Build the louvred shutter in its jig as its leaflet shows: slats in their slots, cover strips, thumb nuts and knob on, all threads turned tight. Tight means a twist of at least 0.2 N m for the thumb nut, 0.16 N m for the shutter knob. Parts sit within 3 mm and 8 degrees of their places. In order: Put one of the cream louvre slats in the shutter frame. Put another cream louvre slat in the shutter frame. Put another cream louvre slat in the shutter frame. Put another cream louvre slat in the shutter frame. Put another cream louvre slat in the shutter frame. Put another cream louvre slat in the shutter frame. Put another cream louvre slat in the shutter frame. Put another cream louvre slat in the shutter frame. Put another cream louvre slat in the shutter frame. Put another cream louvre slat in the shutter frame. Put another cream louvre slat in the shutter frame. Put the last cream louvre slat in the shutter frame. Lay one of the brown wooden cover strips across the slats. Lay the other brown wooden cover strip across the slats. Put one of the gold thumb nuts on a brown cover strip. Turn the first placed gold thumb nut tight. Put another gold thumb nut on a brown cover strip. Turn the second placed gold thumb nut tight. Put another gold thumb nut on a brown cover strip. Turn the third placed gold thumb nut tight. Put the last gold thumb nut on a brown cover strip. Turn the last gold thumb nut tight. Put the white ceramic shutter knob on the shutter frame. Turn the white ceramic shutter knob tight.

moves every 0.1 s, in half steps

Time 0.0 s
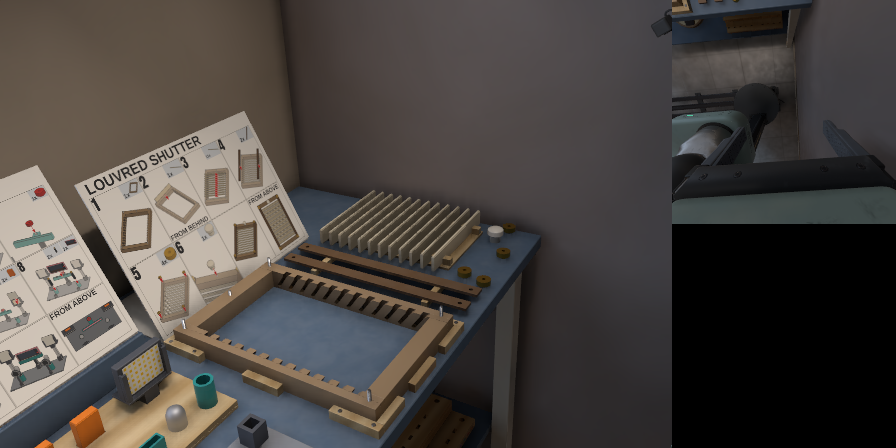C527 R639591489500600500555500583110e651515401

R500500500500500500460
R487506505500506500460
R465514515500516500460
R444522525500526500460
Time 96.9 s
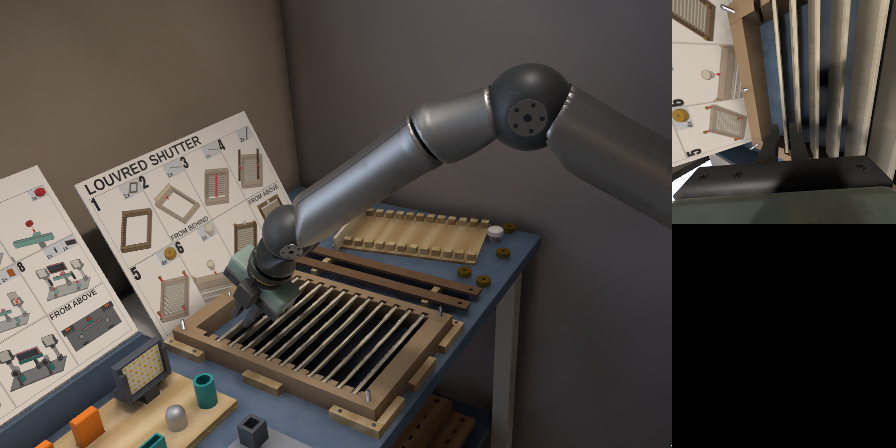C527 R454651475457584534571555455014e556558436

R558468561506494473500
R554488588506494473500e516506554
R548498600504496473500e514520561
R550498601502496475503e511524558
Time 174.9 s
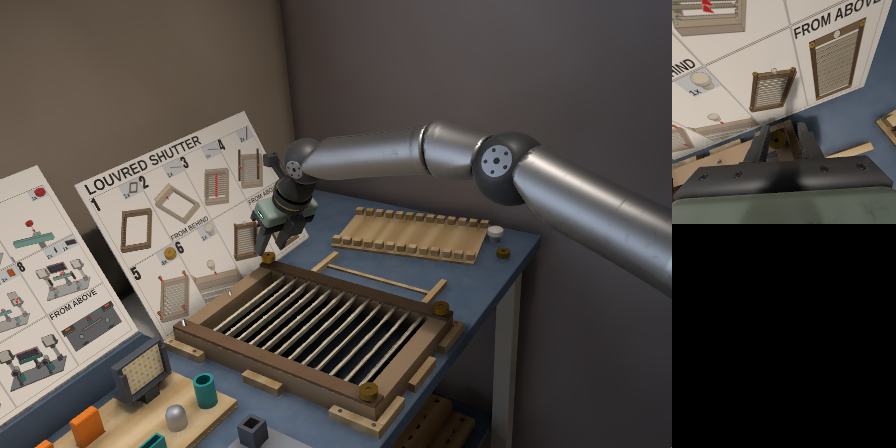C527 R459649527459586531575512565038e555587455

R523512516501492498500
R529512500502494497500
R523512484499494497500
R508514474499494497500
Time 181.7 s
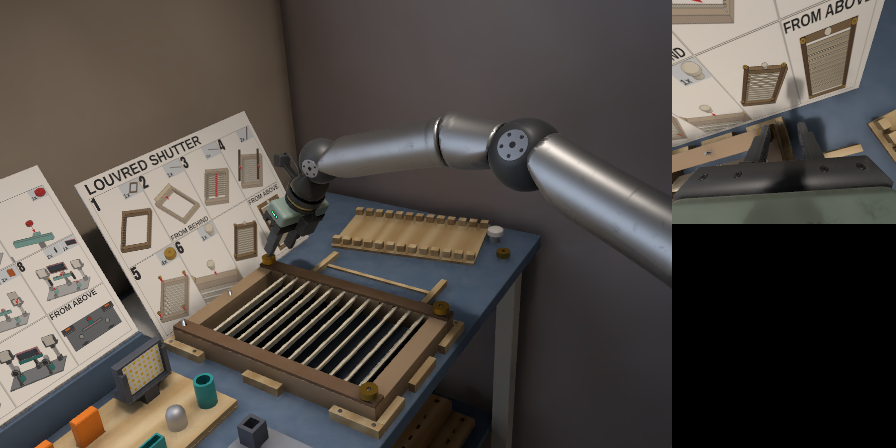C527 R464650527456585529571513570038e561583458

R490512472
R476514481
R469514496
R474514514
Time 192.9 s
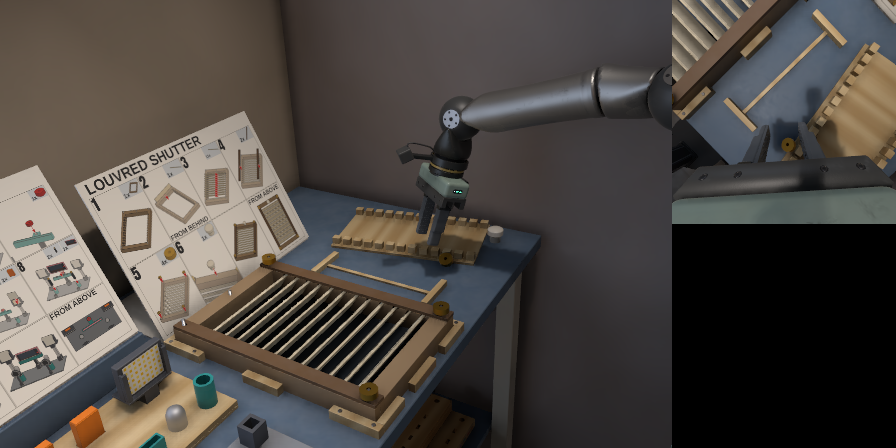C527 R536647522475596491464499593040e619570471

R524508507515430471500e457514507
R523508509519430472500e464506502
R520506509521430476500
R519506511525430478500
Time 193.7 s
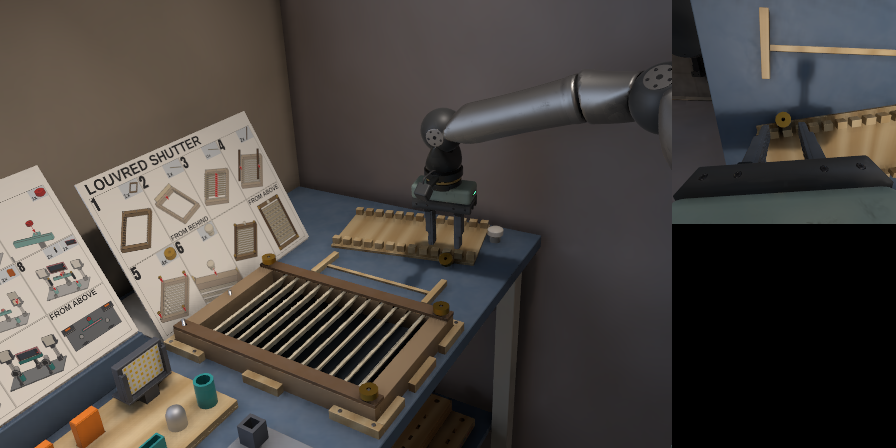C527 R544653526503600505411500545040e613571471

hold
R502502501
hold
hold
R498502499
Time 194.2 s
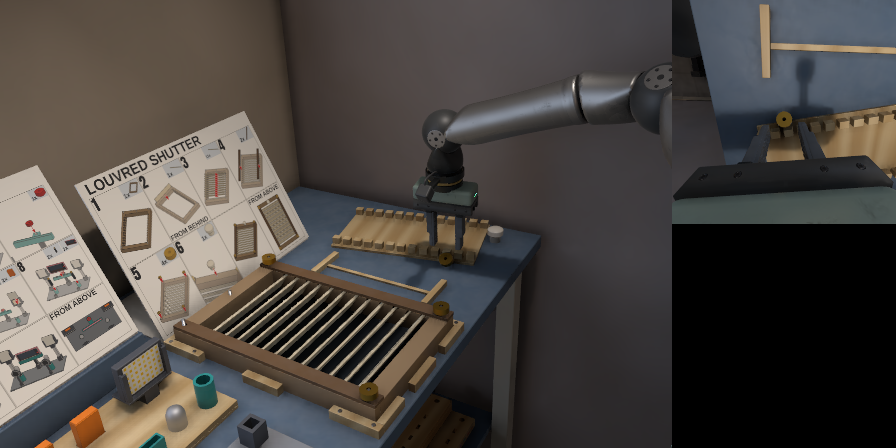C527 R545654526502600505411500545040e613571471

R498512499
R497522501501498498500
R499528502
R500528500
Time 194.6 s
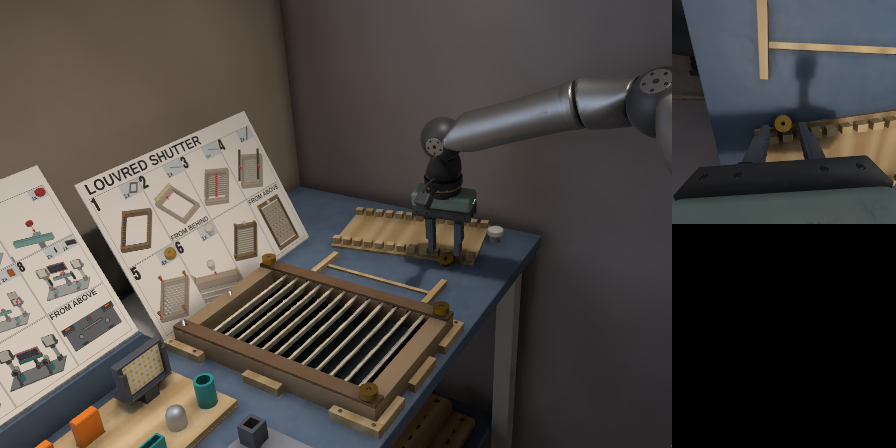C527 R544658526503600506410500544040e612573472

R500526500e503518507
R498520499
R500512500
hold
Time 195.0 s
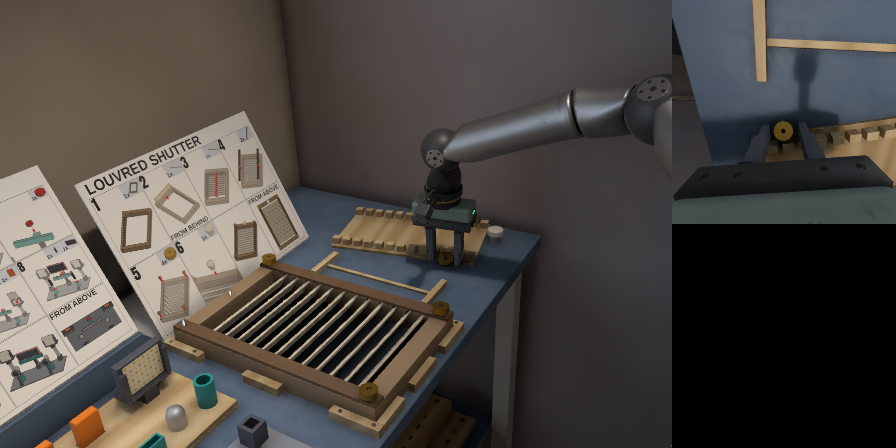C527 R544662526503600506410500544040e612575473

hold
R500500500500500500460
hold
hold
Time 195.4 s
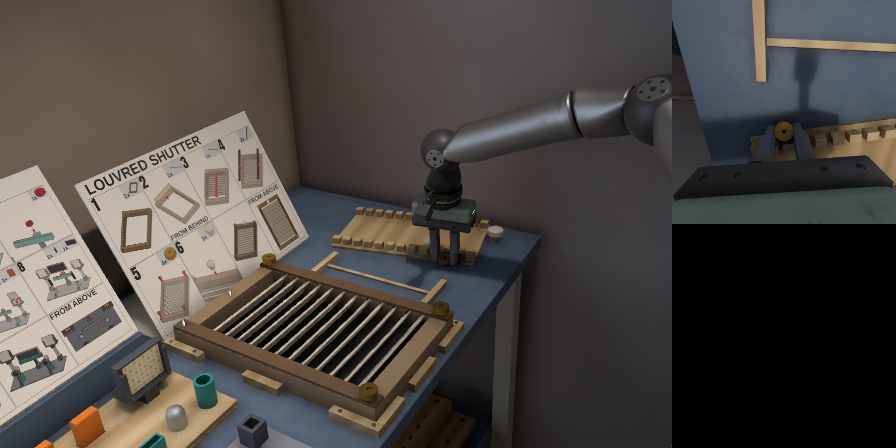C527 R544662526503600506410500544024e612576473

hold
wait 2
R500476500499502502500
R498450499496508502500
R481432489492518504500
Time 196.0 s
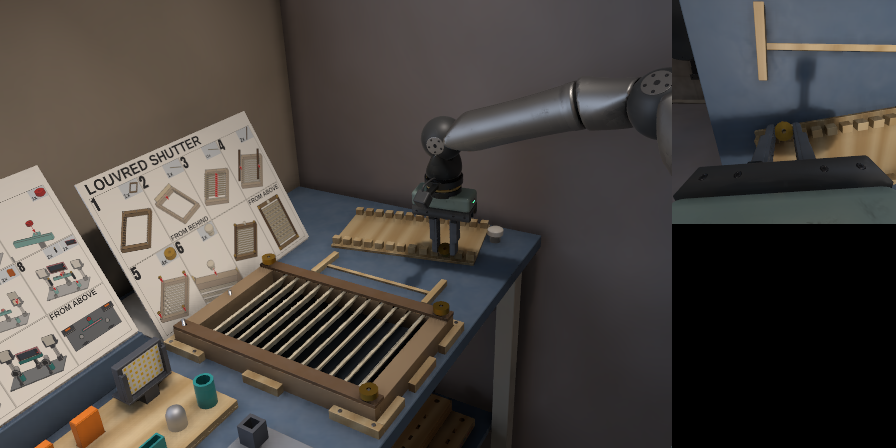C527 R544655526502600503413500548024e613573472

R459430479488528507500
R431452470487532508500
R410482461486530510500e450514502
R398496458489530509500e444522503
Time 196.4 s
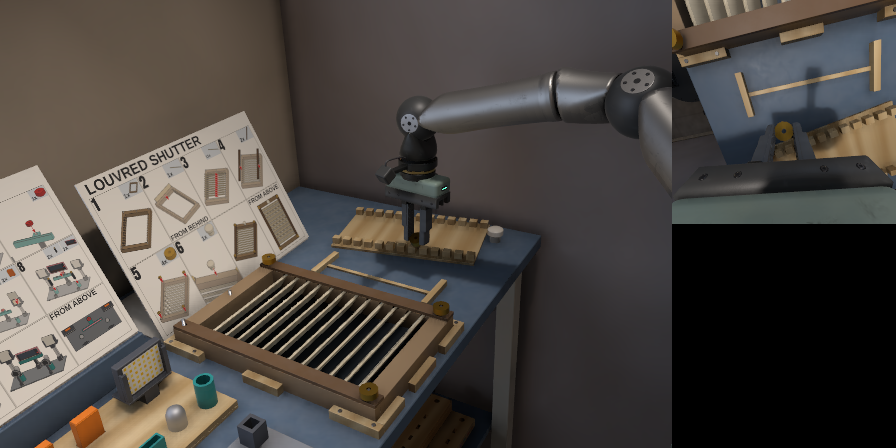C527 R527647519495600494426500567024e605572471

R400498459490530510500
R400498459489528512500
R400498459489528512500
R400496459492528512500
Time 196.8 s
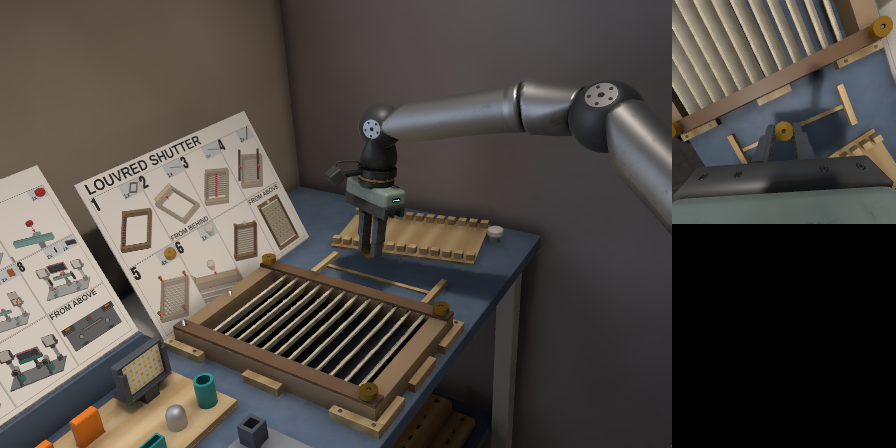C527 R505646510485598489443500582024e592575470

R400496459494528513500
R402498460494530513500
R399498460493530514500e450518488
R399496460494528515500
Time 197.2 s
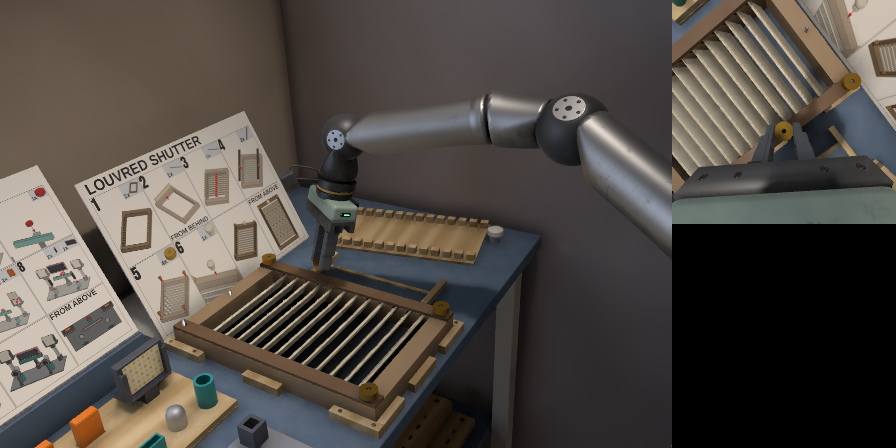C527 R482646501473595489463500593024e580578467

R400496461495528514500
R400496461497528515500
R399496463497528515500
R401496464497530515500
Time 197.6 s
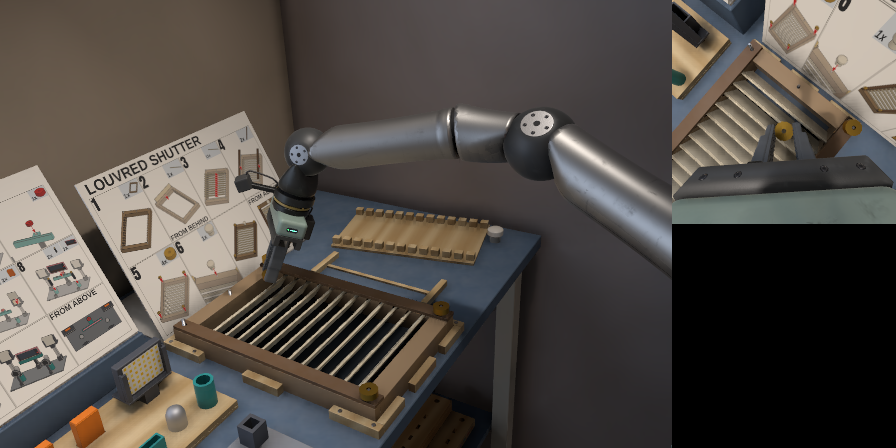C527 R460645492461592493484501599024e567580462

R399496463500530514500
R399496463502528516500
R402496463502528516500e439520458
R410500465500528514500
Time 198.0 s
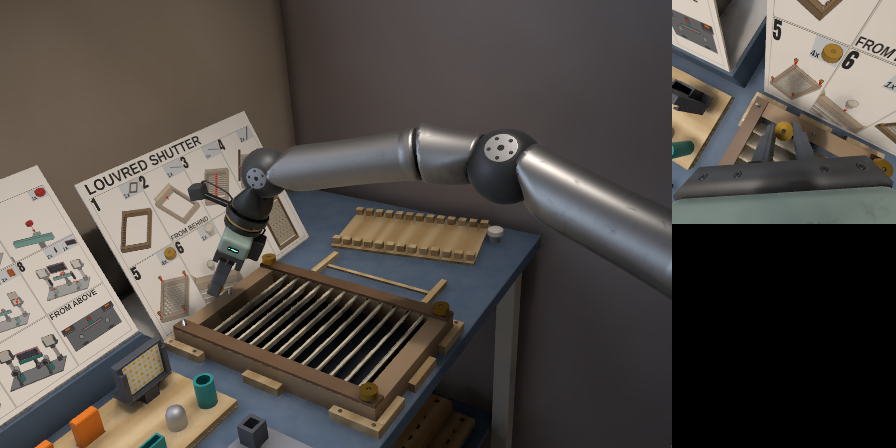C527 R438644484451587503506500600024e553584452

R422502466501524513500
R448510467502514508500
R475516473
R491510484
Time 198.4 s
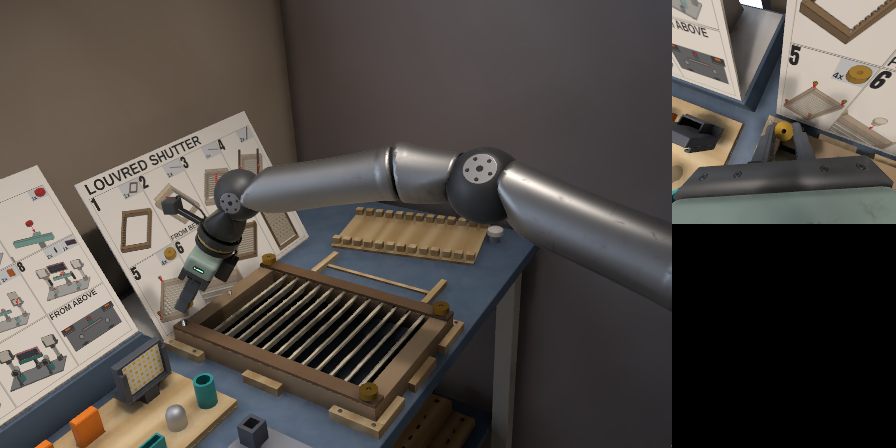C527 R428647478447584508515500599024e545587445

R497506491
hold
R500500500
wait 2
R496502495
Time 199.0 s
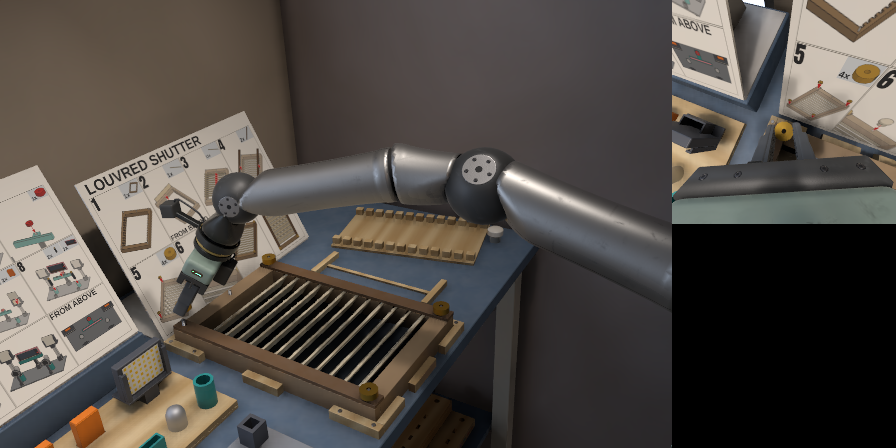C527 R428647477447584508515500599024e545587445

R493504488503500499500
R493506488
R496506492
R498508496
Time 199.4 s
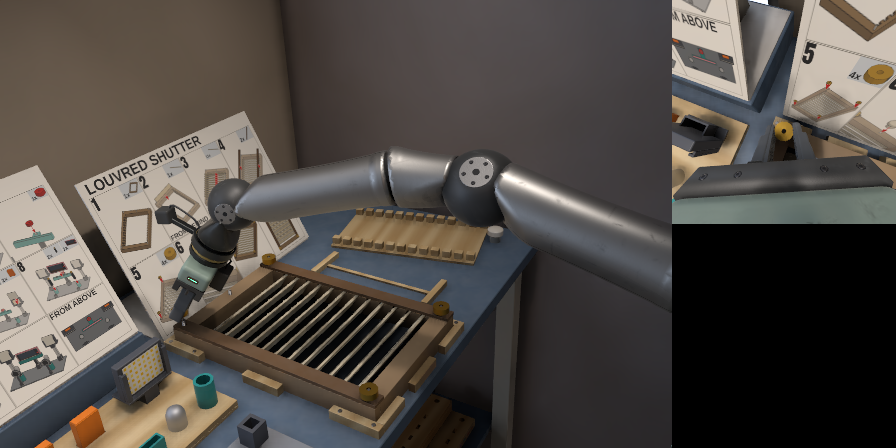C527 R427648475447584509515499599024e544587444

R499506497
R504504498
R507504500
R504506501
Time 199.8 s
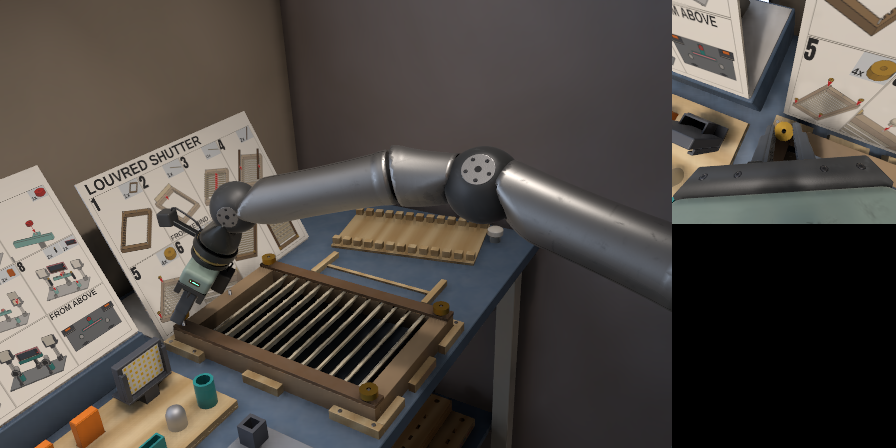C527 R427649474447584509515499599024e544586444

hold
R500506500
hold
hold
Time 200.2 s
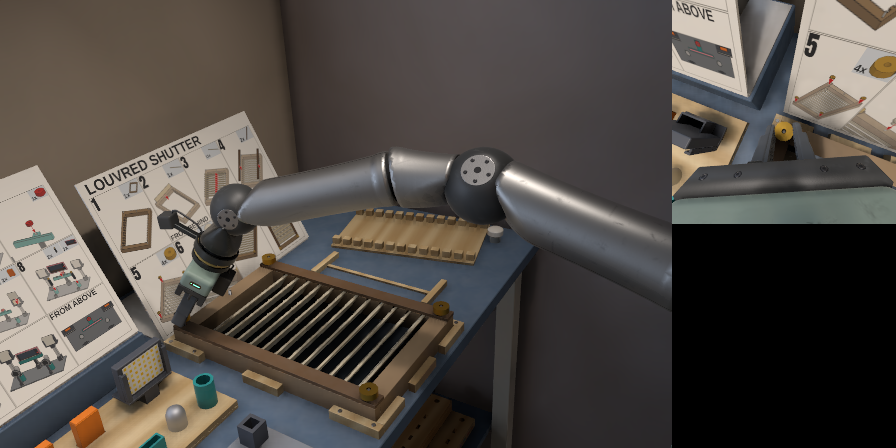C527 R427650474447584509515499599024e545587445

hold
R500506500
R500510500500504500500
R500508500500516500500
R499502502500530500500
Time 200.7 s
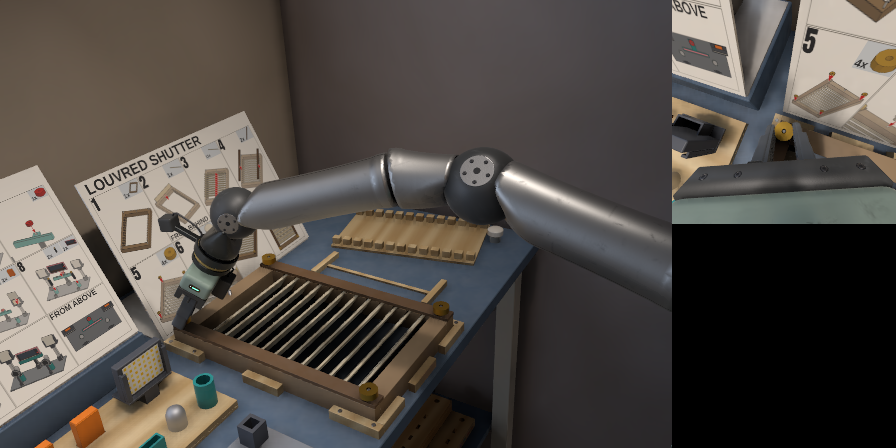C527 R428651474448584511520499598024e544586444

R499502502500536500500
R500502500500538500500
R500502500500538500500
R500502500500538500500
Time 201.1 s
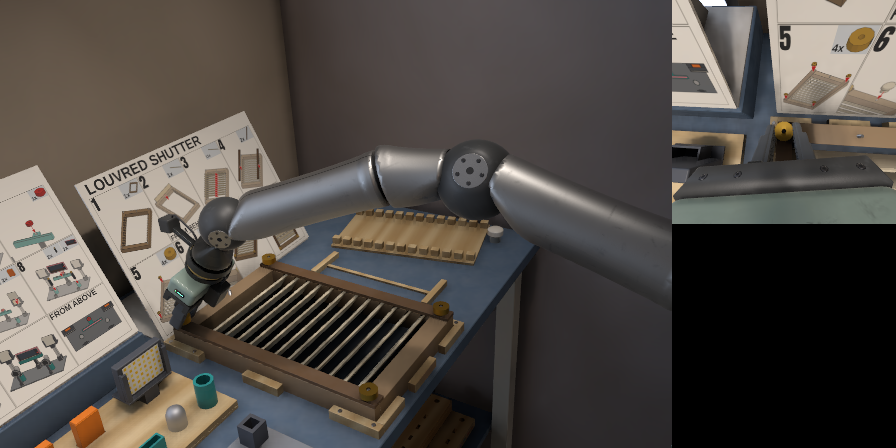C527 R428651475453584526547499588024e540581437

R500502500500538500500e480502472
R500502500500538500500
R500502500500538500500
R500502500500534500514
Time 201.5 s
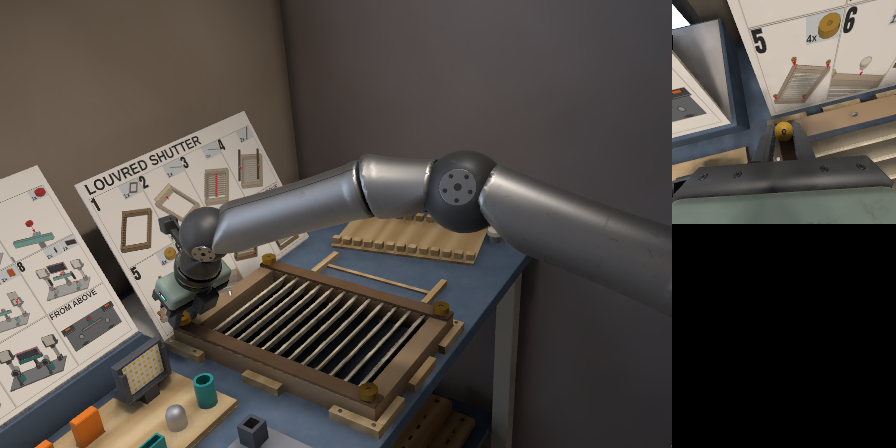C527 R428651475463584538571500570024e535583430

R500502500500520500500
hold
hold
R500498500499500502500
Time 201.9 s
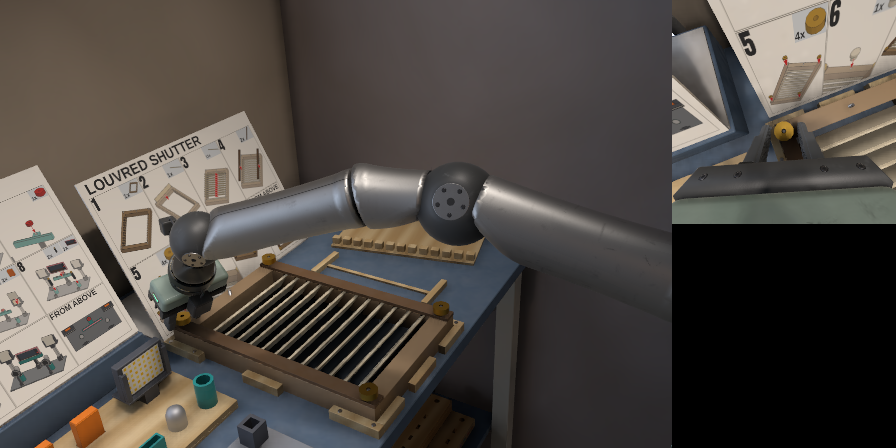C527 R428652475466584542577500564038e533585428

R500492500497496505500
R502484501493492510500
R505484506491492513500
R510488510491492513500
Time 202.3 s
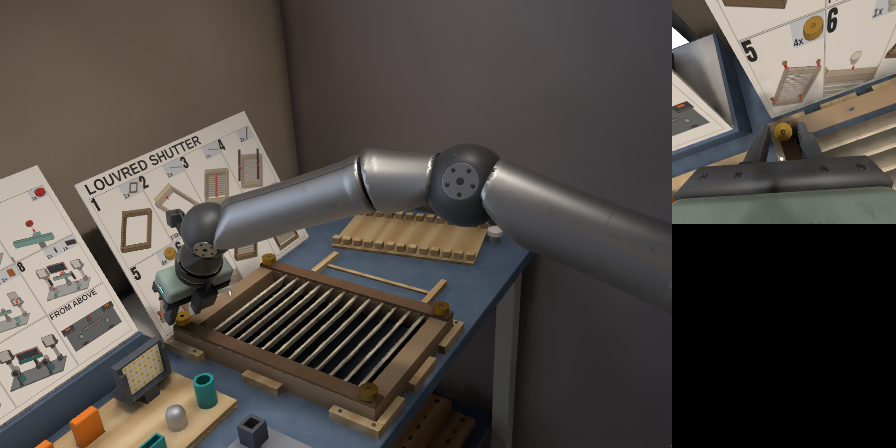C527 R428649475459584536574507567038e538579432

R514492512
R515498513
R510506507498498499500
R504508505
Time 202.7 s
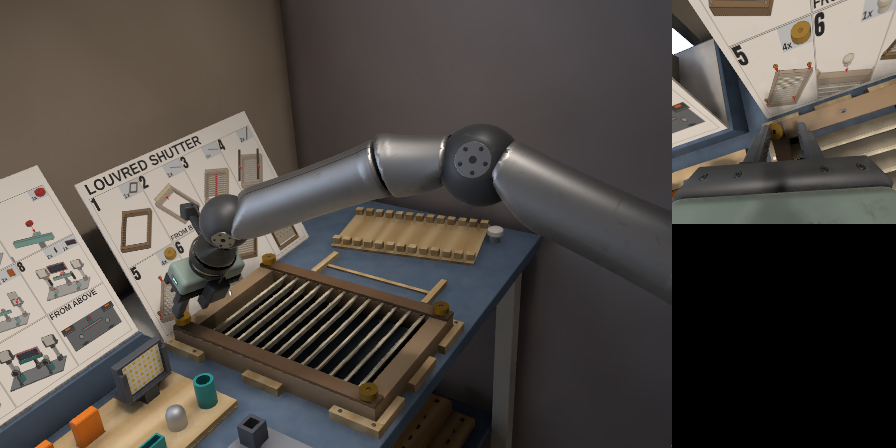C527 R431648478456583533572511568038e542576436

R497508498
R493510496
R495510497500500500500
hold
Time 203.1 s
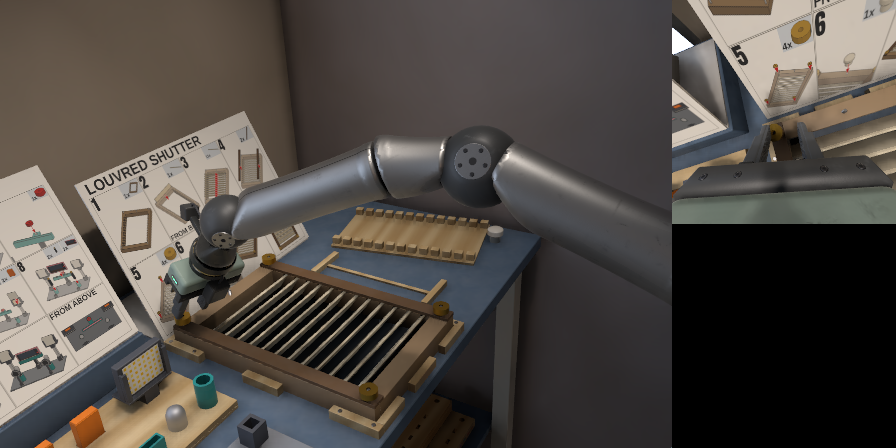C527 R431649478455583533572512568038e541576436

hold
R488510497500498500500
R478512500500494500500
R482512512499492497500
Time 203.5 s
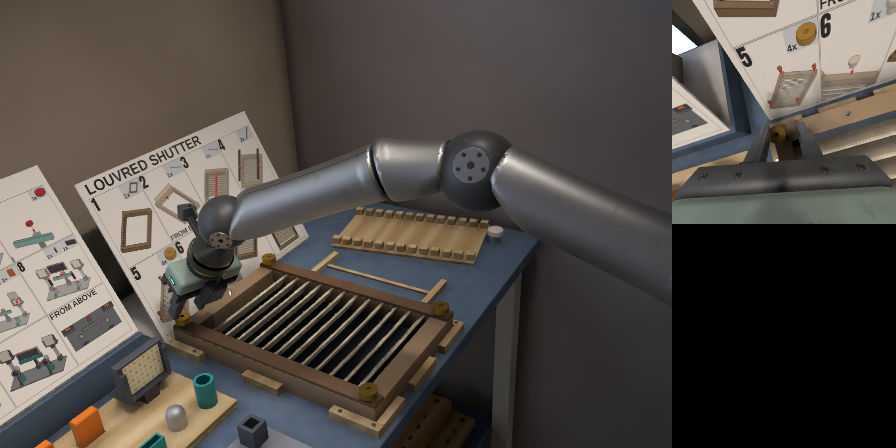C527 R429649477454583532571512570038e540579436

R492512526499492497500
R508512527501492498500
R524512521501494498500
R529512503501494498500
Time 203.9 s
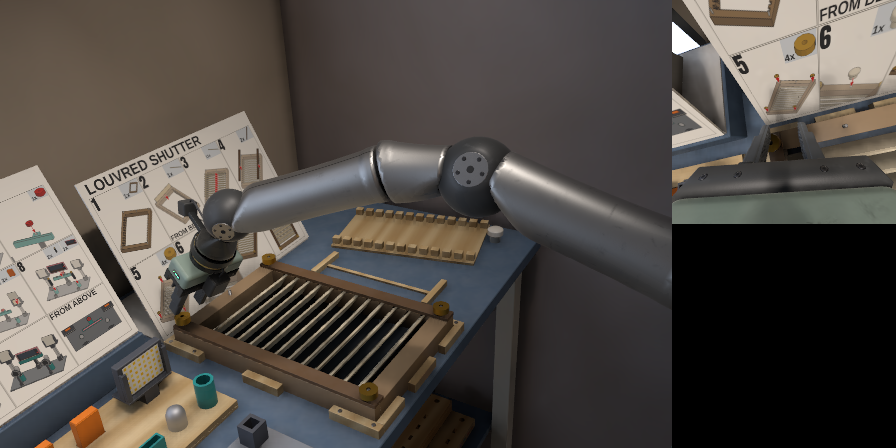C527 R429649482452583529566513574039e542580439

R525512485501492498500
R508512474501492496500
R490512472501492496500
R475512480499492497500
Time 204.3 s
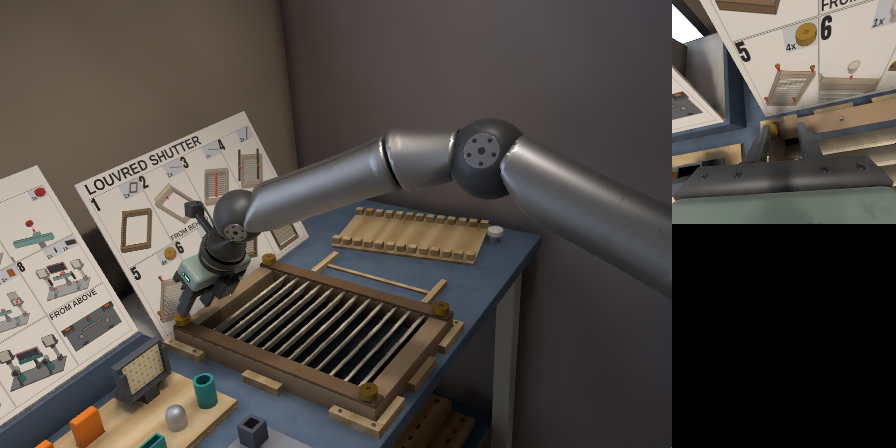C527 R431649478450583527562512577037e545576440

R469512496499492497500
R476512518499492497500
R488512528501492498500
R508512527501494498500
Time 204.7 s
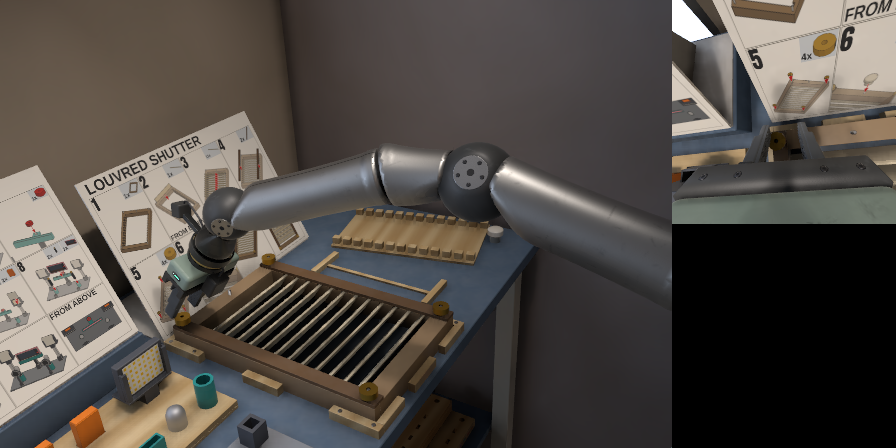C527 R427649480449583523557512581038e541584440

R523512520501494498500
R529512503501492498500
R525512485501492498500
R508512474501492496500
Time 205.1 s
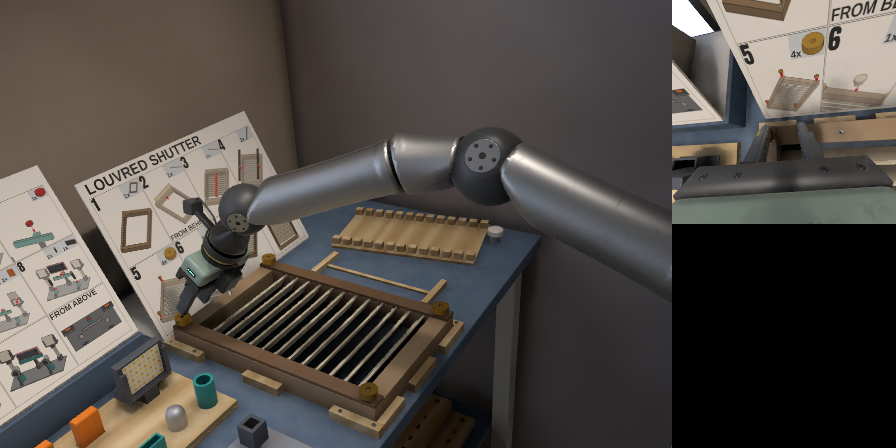C527 R431649481447582521553513584038e547579444

R490512472501492496500
R475512480499492497500
R467512495499492497500
R474512516499492497500
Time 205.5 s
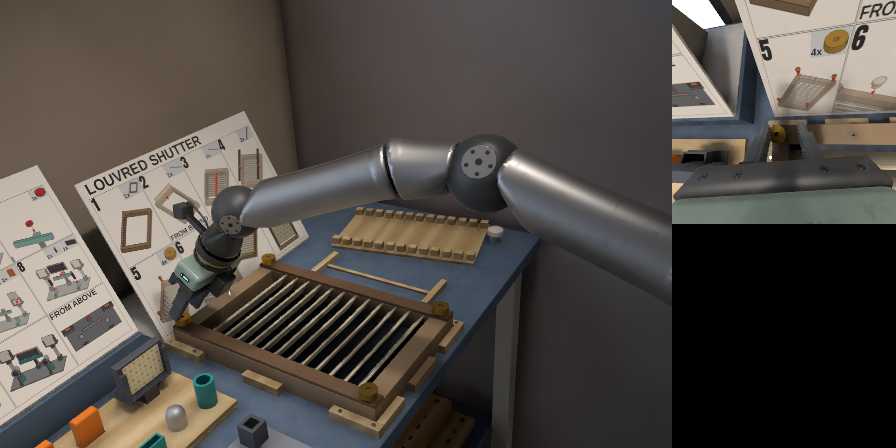C527 R427649478447583518548512587038e544583442

R489512527501492498500
R508512527500494500500
R523512520501494498500
R528512505501494498500e530484527
